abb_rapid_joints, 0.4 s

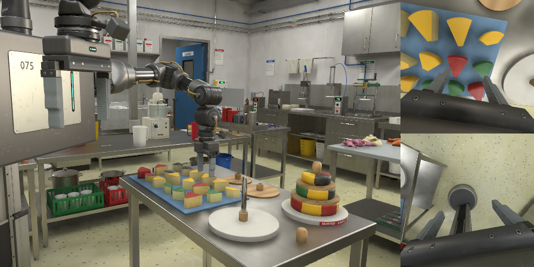R joints 132 30 -92 137 -74 39 -158, 346 -171 382, 0 0 -100, 0 -100 0, 110. L joints 113 78 -131 113 -71 -3 -11, 368 524 110, 0 -1 -100, 71 -70 0, 75. Torso joints 805. Base. Camera 680 -618 439, -28 95 -15, 96 29 2
T_ROB_R: MoveAbsJ [132.4,29.8,-92.0,136.6,-74.0,38.7,-158.2], vmax, fine, tool0;
T_ROB_R: g_MoveTo 110.0;
T_ROB_L: MoveAbsJ [113.3,78.1,-131.1,113.4,-71.2,-2.5,-11.3], vmax, fine, tool0;
T_ROB_L: g_MoveTo 75.0;
Set_torso [804.9];
Set_base [0.0,0.0,0.0];

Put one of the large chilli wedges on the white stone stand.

T_ROB_R: MoveAbsJ [132.3,29.9,-92.1,136.7,-74.0,38.6,-158.2], vmax, fine, tool0;
T_ROB_L: MoveAbsJ [103.8,81.5,-126.7,106.6,-67.0,-4.3,-16.6], vmax, fine, tool0;
